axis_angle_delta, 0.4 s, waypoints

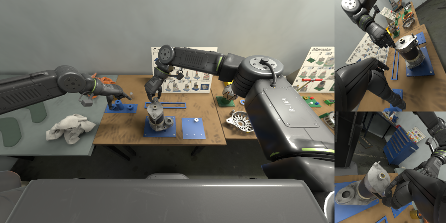R 478 59 206, 0 0 -100, -64 77 0, 12, tips 13 21 104, 13 55 105, 6 36 59, -8 33 53, -17 33 48. L 447 219 216, 0 0 -100, -57 82 0, 59, tips 13 9 104, 13 -87 104, 5 -37 62, -8 -34 55, -18 -33 50. Base. Head 0 56. Camera 125 2 626, 56 0 -83, 0 -100 0

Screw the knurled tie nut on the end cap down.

right position: 0.0 0.0 0.0; rotation: 0.00 -0.01 -1.00 40.6; gripper: 0.0; thumb: 0.1 1.4 -0.4; index: 0.2 -1.2 -0.4; middle: 0.0 0.0 -0.4; ring: 0.0 0.0 -0.2; little: 0.0 0.0 -0.3
left position: 0.0 0.0 0.0; gripper: 5.8; thumb: 0.0 0.0 0.0; index: 0.0 0.0 0.0; middle: 0.0 0.1 -0.1; ring: 0.0 0.0 0.0; little: 0.0 0.0 0.0
base: 0.0 0.0 0.0
head: 0.0 -0.1
